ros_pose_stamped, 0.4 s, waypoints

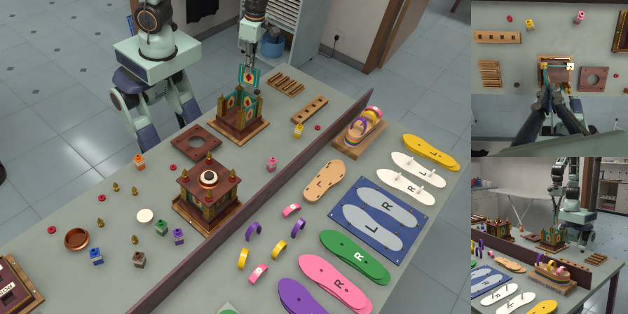R 395 112 1040, 0 0 -100, 29 -96 0, 3. Base. Camera 1030 -713 1746, -41 52 -75, 73 68 6
pose: {position: {x: 0.3948, y: 0.1117, z: 1.0401}, orientation: {x: -0.989, y: -0.147, z: -0.002, w: 0.002}}
gripper: {position: 0.0030}
base: {forward: 0.0000, left: 0.0000, turn_left: 0.000}

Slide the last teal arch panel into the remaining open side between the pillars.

pose: {position: {x: 0.3887, y: 0.0470, z: 1.0296}, orientation: {x: -1.000, y: -0.019, z: -0.001, w: 0.000}}
gripper: {position: 0.0000}
base: {forward: -0.0001, left: -0.0002, turn_left: 0.000}
